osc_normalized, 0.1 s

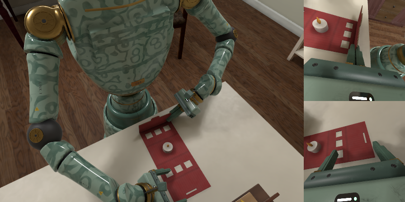R 555 -59 823, 2 81 -58, 100 -3 0, 99. L 311 60 825, -3 -82 -58, -100 3 1, 1. Base. Camera 721 -227 1594, -54 27 -80, 46 89 0

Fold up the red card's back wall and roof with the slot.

[0.002, 0.006, -0.020, 0.000, 0.000, 0.000, -0.81, 0.000, 0.000, 0.000, 0.000, 0.000, 0.000, 1.00, 0.000, 0.000, 0.000]
